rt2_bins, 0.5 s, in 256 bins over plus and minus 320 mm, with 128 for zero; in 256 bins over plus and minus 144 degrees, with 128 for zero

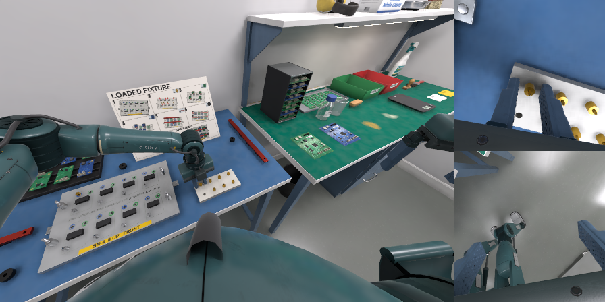R 266 -446 269, 0 0 -100, -39 -92 1, 110. L 438 62 29, -1 0 -100, 42 -91 0, 25. Base. Camera 110 -8 533, 70 -7 -72, -10 -99 0

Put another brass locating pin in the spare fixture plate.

0 128 128 128 128 128 128 0 128 128 130 128 128 128 255 128 128 128
